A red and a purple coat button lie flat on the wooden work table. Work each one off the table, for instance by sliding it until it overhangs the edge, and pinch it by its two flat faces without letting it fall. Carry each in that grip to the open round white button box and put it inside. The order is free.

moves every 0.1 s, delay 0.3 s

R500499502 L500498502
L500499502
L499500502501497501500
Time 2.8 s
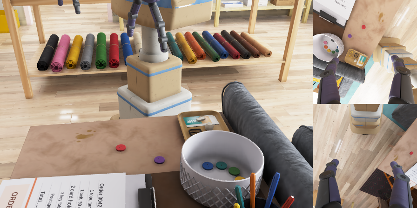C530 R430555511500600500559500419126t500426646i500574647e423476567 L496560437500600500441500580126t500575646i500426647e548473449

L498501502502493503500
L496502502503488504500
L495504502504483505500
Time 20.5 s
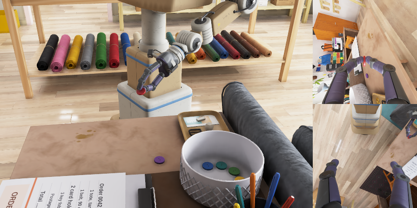C530 R430537512500600500559500419126t500426646i500574647e422466564 L491606463434542438513588545001t500508646i500490647e580555536

R500479502e500479500 L500479502e500480499
R501484502e498483499 L500484502e499482498
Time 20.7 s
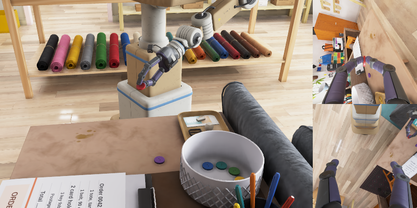C530 R430533511500600500559500419126t500426646i500574647e422462564 L491602462434542437513588545001t500508646i500490647e580551536

R501491502e498490499 L500490501e499489498
L500496501e499496499
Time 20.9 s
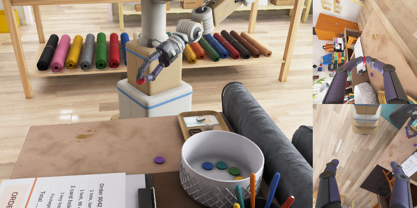C530 R430528511500600500559500419126t500426646i500574647e422457564 L491598462434542437513588545001t500508646i500490647e580546536

hold
hold
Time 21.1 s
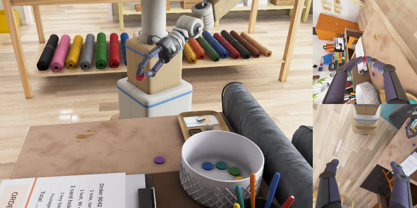C530 R430525512500600500559500419126t500426646i500574647e422453564 L491595463434542437513588545001t500508646i500490647e580542536

R500498502 L506499493503496499500
L512500483506493498500
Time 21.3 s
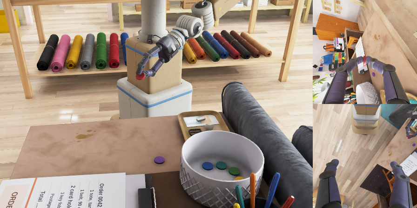C530 R430525511500600500559500419126t500426646i500574647e421452564 L491595462434542437513588545001t500508646i500490647e579541535

L518501473508491498500
L523502466509489498500
